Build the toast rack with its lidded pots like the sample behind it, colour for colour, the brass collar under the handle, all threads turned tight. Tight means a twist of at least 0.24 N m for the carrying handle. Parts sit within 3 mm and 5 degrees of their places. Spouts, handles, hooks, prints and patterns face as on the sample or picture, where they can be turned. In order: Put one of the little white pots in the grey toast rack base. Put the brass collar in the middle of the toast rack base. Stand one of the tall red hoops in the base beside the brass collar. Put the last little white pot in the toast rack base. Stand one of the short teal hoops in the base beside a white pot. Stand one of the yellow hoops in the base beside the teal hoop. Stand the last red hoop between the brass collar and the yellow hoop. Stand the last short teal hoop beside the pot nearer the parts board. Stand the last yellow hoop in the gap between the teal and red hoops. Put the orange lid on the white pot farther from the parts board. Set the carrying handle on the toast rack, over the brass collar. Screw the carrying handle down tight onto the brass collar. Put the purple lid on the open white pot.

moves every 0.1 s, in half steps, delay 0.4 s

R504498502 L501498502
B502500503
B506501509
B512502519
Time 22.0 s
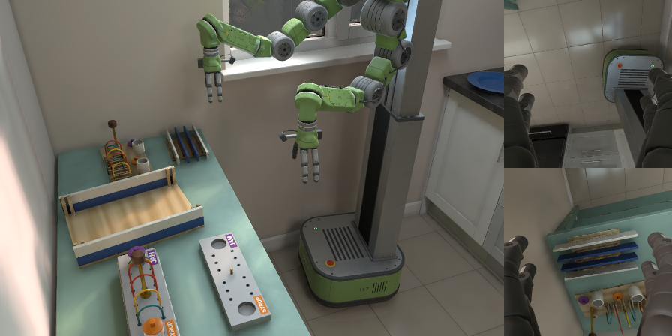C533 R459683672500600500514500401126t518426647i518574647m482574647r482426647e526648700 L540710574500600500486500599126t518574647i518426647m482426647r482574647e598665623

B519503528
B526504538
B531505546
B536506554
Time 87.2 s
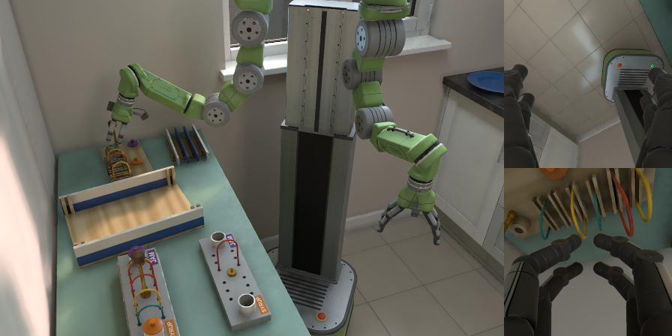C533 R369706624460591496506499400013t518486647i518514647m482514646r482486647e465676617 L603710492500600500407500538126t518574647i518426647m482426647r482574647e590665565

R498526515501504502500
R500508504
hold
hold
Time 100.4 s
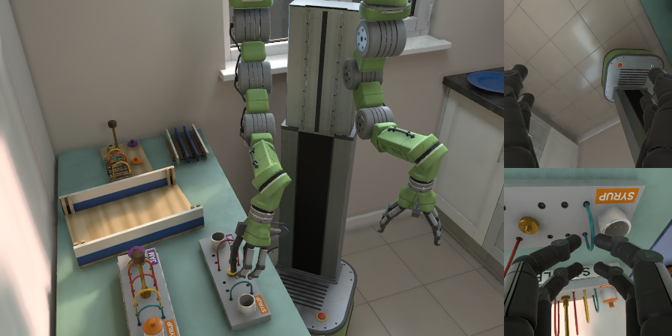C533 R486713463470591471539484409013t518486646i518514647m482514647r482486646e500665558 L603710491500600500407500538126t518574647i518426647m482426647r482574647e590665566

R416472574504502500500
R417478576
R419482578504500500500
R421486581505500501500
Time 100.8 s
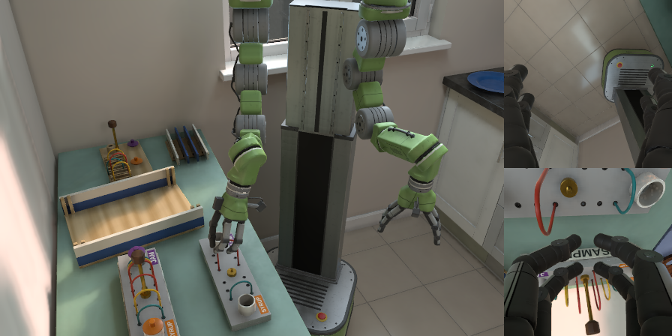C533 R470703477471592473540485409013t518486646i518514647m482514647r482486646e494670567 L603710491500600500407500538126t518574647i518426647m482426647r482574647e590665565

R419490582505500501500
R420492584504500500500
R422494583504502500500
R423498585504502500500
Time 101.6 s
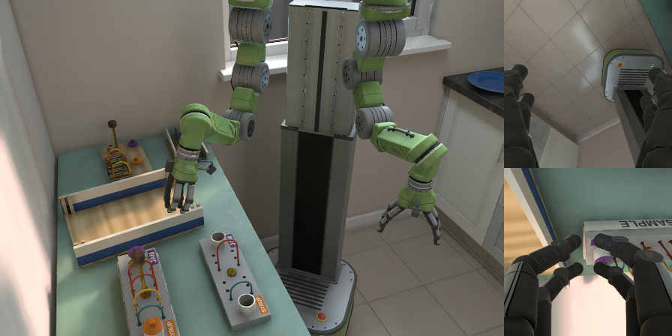C533 R437697511472593477539489409013t518486646i518514647m482514647r482486646e484676587 L603710491500600500407500538126t518574647i518426647m482426647r482574647e590665565

R432502588
R433502590504500502500
R434500592505500501500
R437502592
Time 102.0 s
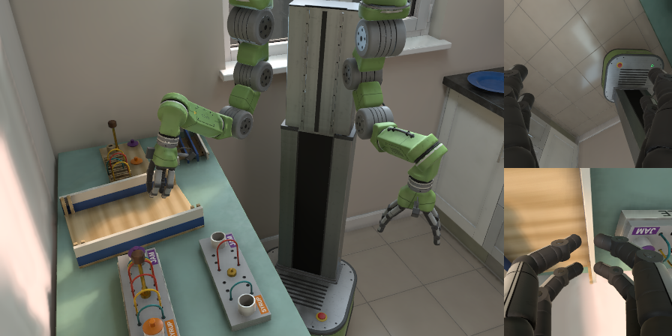C533 R422698530473594479540491409013t518486646i518514647m482514647r482486646e481677595 L603710491500600500407500538126t518574647i518426647m482426647r482574647e590665565

R438502594
R441504595504500500500
R443504595
R443502595505502501500
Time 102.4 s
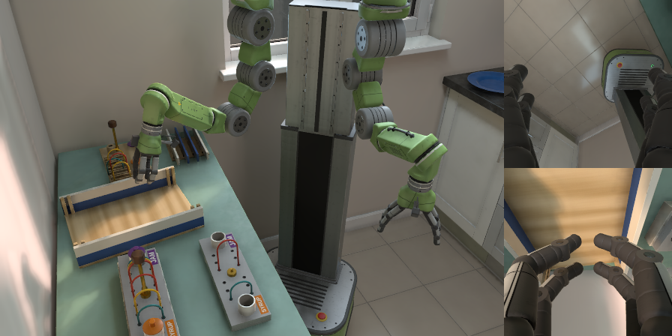C533 R408698550474595481540493409013t518486646i518514647m482514647r482486646e479677600 L603710491500600500407500538126t518574647i518426647m482426647r482574647e590665565

R444504597
R447504598504500500500
R450506598
R450506598504500500500
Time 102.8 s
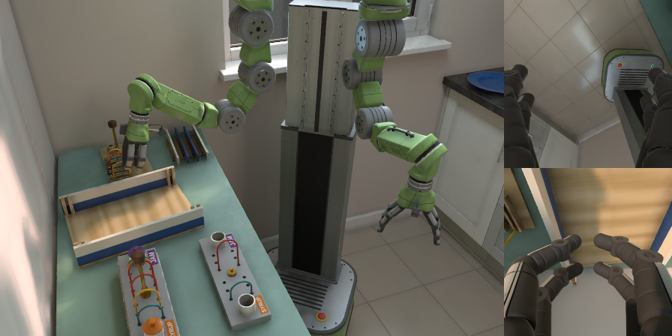C533 R395699570474595483540495409013t518486646i518514647m482514647r482486646e475676605 L603710491500600500407500538126t518574647i518426647m482426647r482574647e590665565

R451508600
R451510600505500501500
R452514597
R454520594505500501500
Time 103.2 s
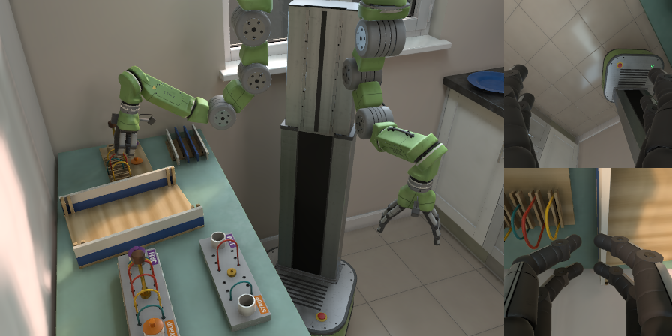C533 R384701592475596485540496409013t518486646i518514647m482514647r482486646e468674609 L603710491500600500407500538126t518574647i518426647m482426647r482574647e590665565

R459528586
R472536562
R484538535
R495524515
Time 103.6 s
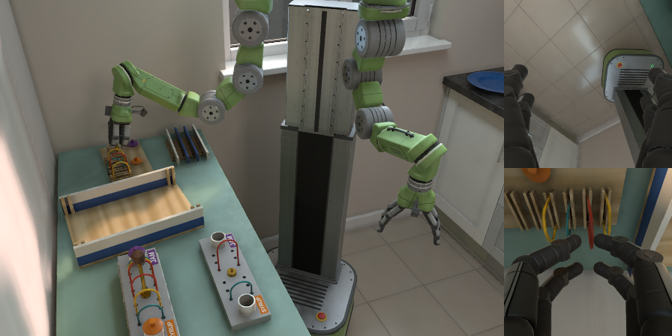C533 R374704613475596487541499409013t518486646i518514647m482514647r482486646e461672615 L603710491500600500407500538126t518574647i518426647m482426647r482574647e590665565

hold
hold
hold
hold
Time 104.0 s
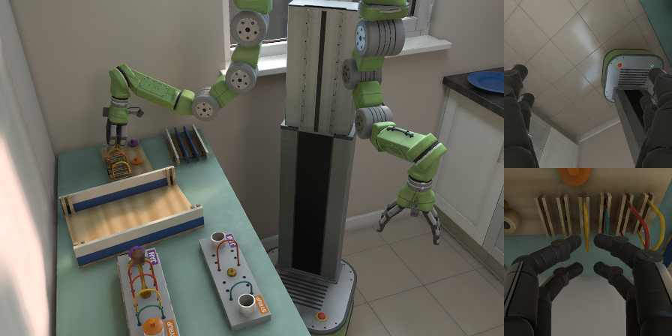C533 R369712622475596488541499409013t518486646i518514647m482514647r482486646e458672619 L603710492500600500407500538126t518574647i518426647m482426647r482574647e590665565

hold
R504500500
R506500499
hold
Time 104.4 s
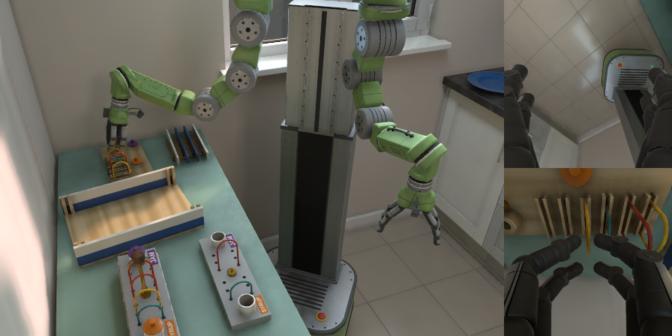C533 R369711622475596488541500409013t518486646i518514647m482514647r482486646e458672619 L603710491500600500407500538126t518574647i518426647m482426647r482574647e590665565

hold
hold
R501512502502498499500
R501526502
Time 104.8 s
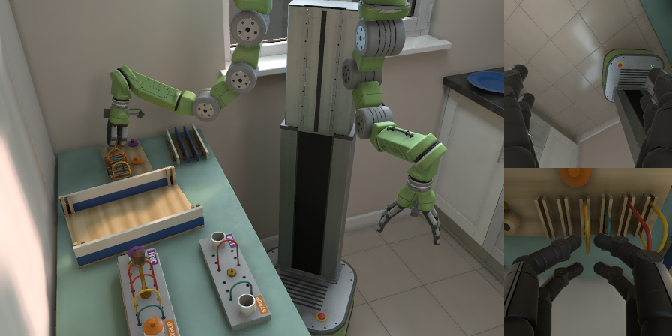C533 R370712622475596488541500409013t518486646i518514647m482514647r482486646e459672618 L603710492500600500407500538126t518574647i518426647m482426647r482574647e590665565

R501530502
R501526502
R503516501
hold
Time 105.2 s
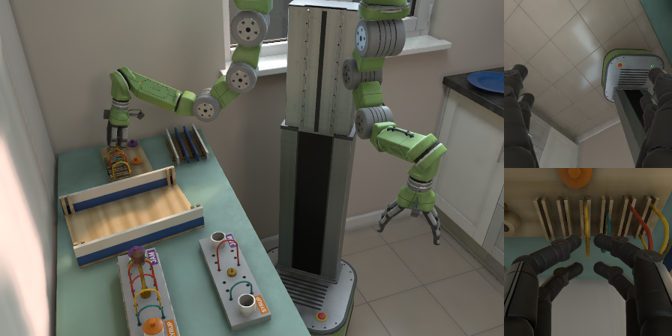C533 R369715622476596489541500409013t518486646i518514647m482514647r482486646e459673618 L603710492500600500407500538126t518574647i518426647m482426647r482574647e590665565

hold
Rt500502500i500497500m500497500r500502500
Rt500505500i500494500m500495500r500505500
Rm500495500
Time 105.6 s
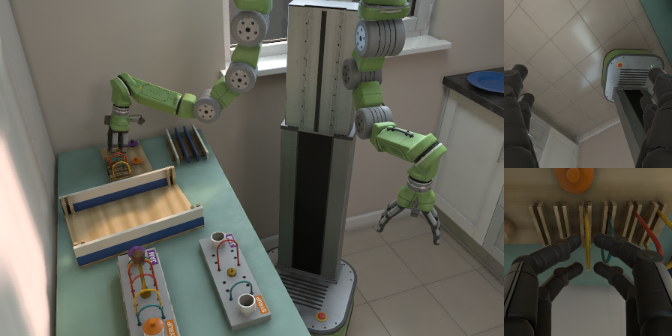C533 R369719622475596489541500409013t518486646i518514647m482514647r482486646e459673618 L603710492500600500407500538126t518574647i518426647m482426647r482574647e590665565

Rt500505500i500494500m500495500r500505500
Rt500505500i500494500m500495500r500505500
Rt500501500i500497499m500498499r500502500
Rt500504498i500492496m500493497r500506497
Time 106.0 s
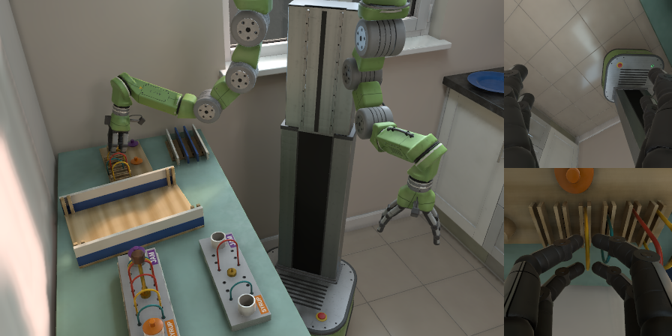C533 R369718622475596489541500409004t518490646i518510647m482510647r482490647e460674618 L603710492500600500407500538126t518574647i518426647m482426647r482574647e590665565

Rt500507496i500489494m500489494r500510495
R501496502m500490495
R499484503
R500472504500502500500t500506497
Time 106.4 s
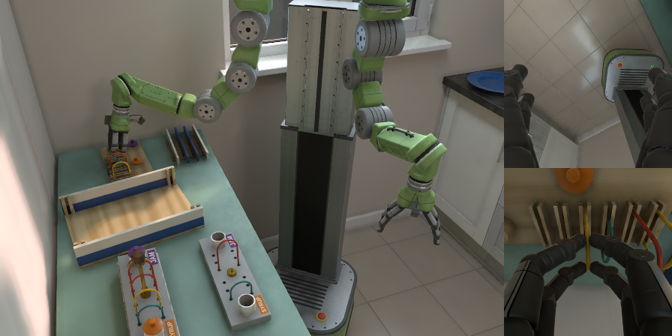C533 R369718622475596489541500409001t518491647i518508647m482509647r482491647e460674618 L603710492500600500407500538126t518574647i518426647m482426647r482574647e590665565

R501464506
R502466503
R502478503
hold
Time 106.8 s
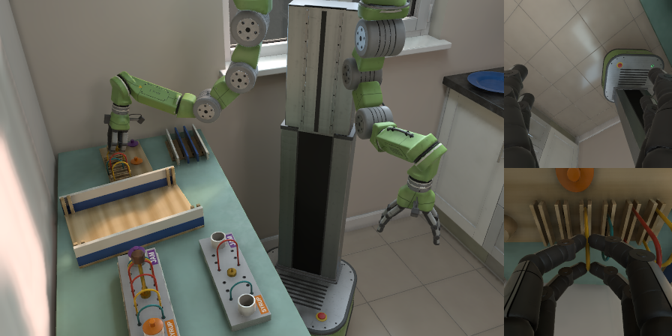C533 R369716622475596489541500409000t518491646i518508647m482508646r482492646e459673618 L603710492500600500407500538126t518574647i518426647m482426647r482574647e590665565

hold
hold
R504476495
R507454489
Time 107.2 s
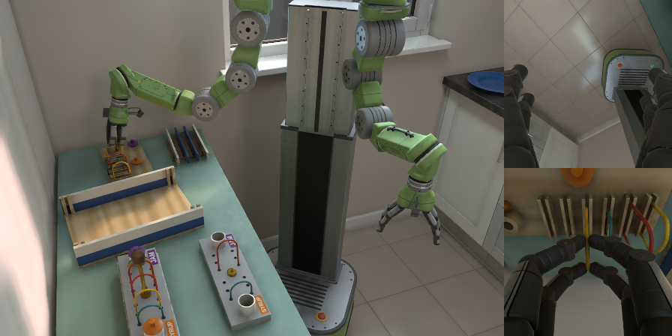C533 R369711623475596489541500409000t518491646i518507646m482508646r482492646e458672619 L603710492500600500407500538126t518574647i518426647m482426647r482574647e590665565

R515434475 L503500501
R523426458498502501500
R530424442
R536430429
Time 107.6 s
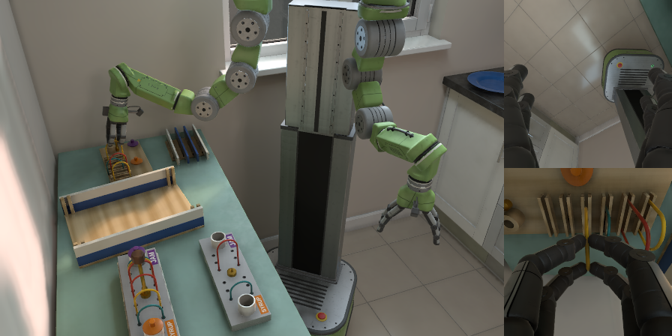C533 R369707621475596489541500409000t518491646i518507646m482508646r482492646e457671618 L603710492500600500407500538126t518574647i518426647m482426647r482574647e590665565

R541438421
R545450416499500498500
R549462412499502498500
R550472409
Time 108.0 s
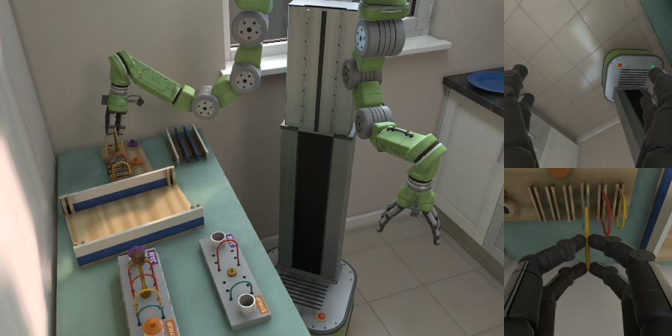C533 R375692610474596489540500408000t518491646i518507646m482508646r482492646e459668614 L603710492500600500407500538126t518574647i518426647m482426647r482574647e590665565

R553482407
R556490407
R556496407
R554500408
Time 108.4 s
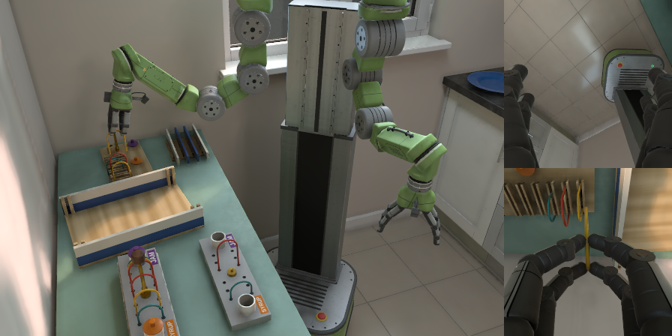C533 R384683591474596489539500408000t518491646i518507646m482508646r482492646e463666607 L603710491500600500407500538126t518574647i518426647m482426647r482574647e590665565

R554504408499500498500i500491496m500491496
R556506407
R556508407497502499500
R555508410
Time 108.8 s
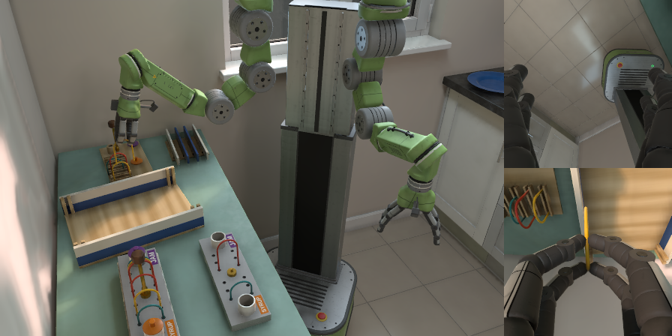C533 R395682570474596490539500408000t518491646i518507646m482508646r482492646e469667601 L603710491500600500407500538126t518574647i518426647m482426647r482574647e590665565

R555510410
R557512409
R558512411
R558512411
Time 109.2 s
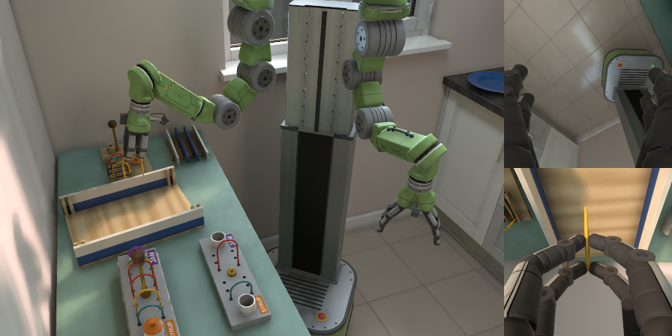C533 R407684550475596490537500407000t518491646i518507646m482508646r482492646e473669594 L603710491500600500407500538126t518574647i518426647m482426647r482574647e590665565

R558512411
R559514412497500499500
R560514414497502499500
R563514415
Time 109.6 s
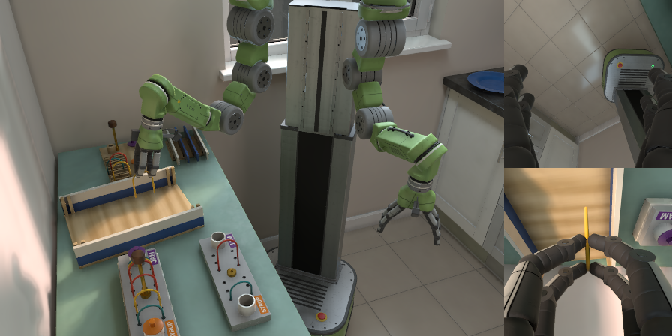C533 R419687529475596490537500407000t518491646i518507646m482508646r482492646e475670586 L603710491500600500407500538126t518574647i518426647m482426647r482574647e590665565

R564514417
R565514418
R569514421
R571516424497500499500
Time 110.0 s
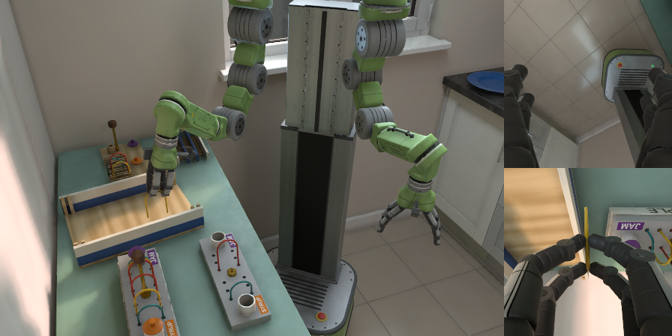C533 R431691510475596490536500407000t518491646i518507646m482508646r482492646e478669575 L603710491500600500407500538126t518574647i518426647m482426647r482574647e590665565

R576518428
R579518433
R581518441497500499500
R584520446
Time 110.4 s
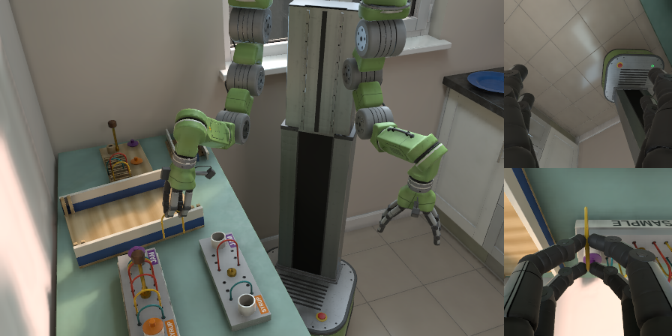C533 R446694492475596490536499407000t518491646i518507646m482508646r482492646e482667565 L603710491500600500407500538126t518574647i518426647m482426647r482574647e590665565

R586522452t500507497i500492497m500492497r500510495
R588524456499502498500
R587532461
R582540466
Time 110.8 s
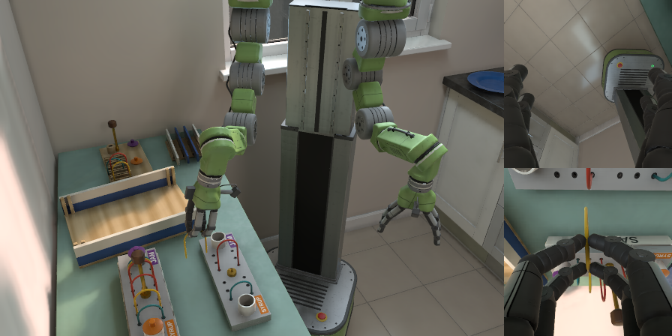C533 R463699477474596489536499407000t518491646i518507646m482508646r482492646e489663557 L603710491500600500407500538126t518574647i518426647m482426647r482574647e590665566

R559546478
R533542489
R512526500
R499508503
